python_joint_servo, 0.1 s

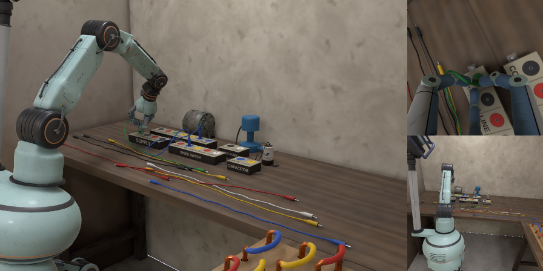R joints -9 27 89 33 53 47, 521 198 64, 1 46 -89, 53 -75 -39, 18, tips 0 -17 132, 15 8 132, -15 8 133. Torso joints 134. Base. Camera -760 -1315 560, 72 64 -26, 66 -75 -1
arm.servo_j([-0.154, 0.477, 1.545, 0.570, 0.919, 0.815])
arm.gripper.move(0.018)
arm.move_thumb(0.000, -0.017, 0.132)
arm.move_index(0.015, 0.008, 0.132)
arm.move_middle(-0.015, 0.008, 0.133)
torso.move(0.134)
base.move(0.000, 0.000, 0.000)

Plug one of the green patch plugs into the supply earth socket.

arm.servo_j([-0.257, 0.480, 1.463, 0.221, 0.951, 1.163])
arm.gripper.move(0.019)
arm.move_thumb(0.000, -0.018, 0.133)
arm.move_index(0.015, 0.008, 0.133)
